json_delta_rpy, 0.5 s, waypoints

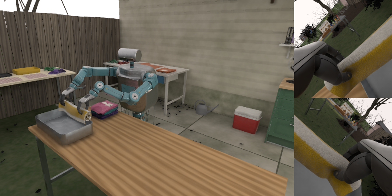R 724 -124 999, 21 1 -98, 98 4 21, 20, tips 18 31 123, 20 66 125, 4 66 125. L 722 106 998, 21 0 -98, -98 3 -21, 18, tips 16 -32 124, 22 -65 125, 4 -65 125. Base. Camera 1411 1256 1576, -73 -59 -34, -63 77 2

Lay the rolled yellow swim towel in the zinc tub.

{"right": {"position": {"x": 0.2, "y": 0.5, "z": 0.1}, "rotation": {"roll": -0.1, "pitch": -0.1, "yaw": 0.0}, "grip": 0.06, "thumb": {"thumb_x": -1.1, "thumb_y": 11.7, "thumb_z": -3.1}, "index": {"index_x": -0.1, "index_y": -9.6, "index_z": -2.8}, "middle": {"middle_x": 0.4, "middle_y": -3.9, "middle_z": -1.8}}, "left": {"position": {"x": 0.2, "y": 0.7, "z": -0.1}, "rotation": {"roll": 0.0, "pitch": -0.1, "yaw": 0.0}, "grip": 0.04, "thumb": {"thumb_x": 0.9, "thumb_y": -13.0, "thumb_z": -3.9}, "index": {"index_x": -1.3, "index_y": 9.9, "index_z": -3.3}, "middle": {"middle_x": 0.5, "middle_y": 4.3, "middle_z": -1.3}}, "base": {"forward": 0.1, "left": -71.6, "turn_left": 0.1}}
